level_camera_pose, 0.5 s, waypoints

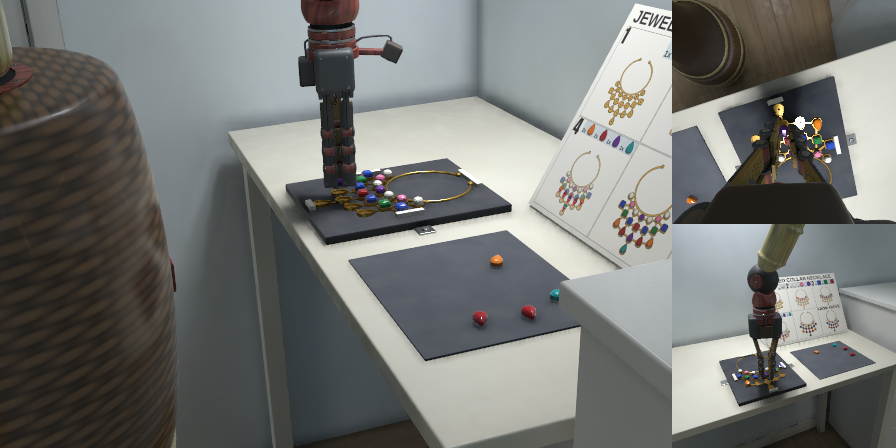R -19 407 1142, 0 100 0, -4 0 100, 12. Camera 1246, -2 39 92, 100 6 0
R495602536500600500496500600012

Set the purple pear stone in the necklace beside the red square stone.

R495607535500600500496500600000
